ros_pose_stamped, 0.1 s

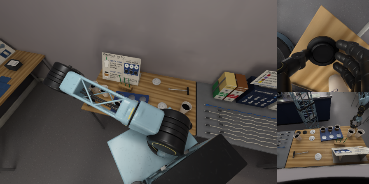R 751 285 78, 4 0 -100, 98 -17 4, 55, tips 0 -40 176, 30 37 178, 0 39 178, -30 37 178. Base. Camera 1 170 1177, 47 -26 -84, -49 -87 0
pose: {position: {x: 0.7506, y: 0.2848, z: 0.0778}, orientation: {x: 0.766, y: 0.643, z: 0.015, w: 0.014}}
gripper: {position: 0.0554}
thumb: {thumb_x: 0.0000, thumb_y: -0.0402, thumb_z: 0.1759}
index: {index_x: 0.0303, index_y: 0.0370, index_z: 0.1778}
middle: {middle_x: 0.0000, middle_y: 0.0385, middle_z: 0.1781}
ring: {ring_x: -0.0303, ring_y: 0.0370, ring_z: 0.1778}
base: {forward: 0.0000, left: 0.0000, turn_left: 0.000}

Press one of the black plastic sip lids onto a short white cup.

pose: {position: {x: 0.7408, y: 0.2732, z: 0.1130}, orientation: {x: 0.766, y: 0.643, z: 0.014, w: 0.014}}
gripper: {position: 0.0519}
thumb: {thumb_x: 0.0000, thumb_y: -0.0392, thumb_z: 0.1754}
index: {index_x: 0.0303, index_y: 0.0374, index_z: 0.1778}
middle: {middle_x: 0.0000, middle_y: 0.0369, middle_z: 0.1772}
ring: {ring_x: -0.0303, ring_y: 0.0374, ring_z: 0.1778}
base: {forward: 0.0003, left: 0.0000, turn_left: 0.000}
